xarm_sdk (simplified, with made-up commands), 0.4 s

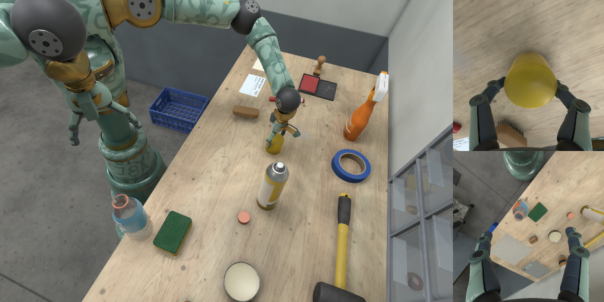R 356 40 345, 0 0 -100, 0 100 0, 83, tips 0 -50 96, 0 49 97. L 281 467 38, 0 0 -100, 32 -95 0, 50, tips 0 32 97, 0 -28 97. Camera 671 103 662, -53 26 -81, 39 92 4
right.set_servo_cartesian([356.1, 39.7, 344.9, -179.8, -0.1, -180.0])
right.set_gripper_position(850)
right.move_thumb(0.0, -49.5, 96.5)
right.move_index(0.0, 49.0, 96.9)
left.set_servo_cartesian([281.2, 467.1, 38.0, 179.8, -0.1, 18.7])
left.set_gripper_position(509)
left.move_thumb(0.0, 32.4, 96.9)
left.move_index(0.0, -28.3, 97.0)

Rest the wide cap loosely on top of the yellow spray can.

right.set_servo_cartesian([356.0, 39.7, 344.9, -179.9, -0.1, -180.0])
left.set_servo_cartesian([295.6, 466.7, 74.2, 179.7, 0.1, 19.1])
left.set_gripper_position(342)
left.move_thumb(0.0, 12.1, 93.7)
left.move_index(0.0, -1.4, 89.0)
